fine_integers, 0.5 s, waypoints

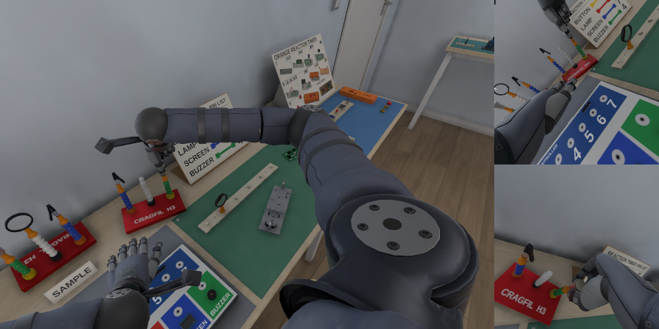R 606 -284 137, -1 -1 -100, 92 -39 -1, 6, tips 15 31 124, 16 58 126, 7 45 63, -10 43 55, -22 42 51. L 403 -91 51, 9 -4 -99, -92 38 -10, 29, tips 56 -104 74, 26 -143 97, 4 -153 102, -18 -145 98, -40 -123 85. Base. Head -50 42. Camera 104 -64 602, 48 -56 -67, -76 -65 0
60593,-28395,13720,-26184,-17339,244,566,1512,3129,12408,1569,5846,12555,684,4544,6325,-1013,4327,5547,-2181,4156,5070,40348,-9120,5109,-17190,25602,-1303,2946,5571,-10379,7399,2649,-14333,9661,428,-15317,10202,-1774,-14498,9758,-3983,-12306,8502,0,0,0,-8672,7404

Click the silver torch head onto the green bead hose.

60607,-28405,13086,-26194,-17329,228,0,1688,4835,11809,1866,4059,11871,679,4512,6328,-1028,4359,5524,-2138,4155,5070,40339,-9131,5105,-17189,25602,-1302,2957,5654,-10418,7415,2682,-14333,9709,445,-15307,10204,-1760,-14464,9788,-3995,-12331,8471,11,-1,1,-8668,7401
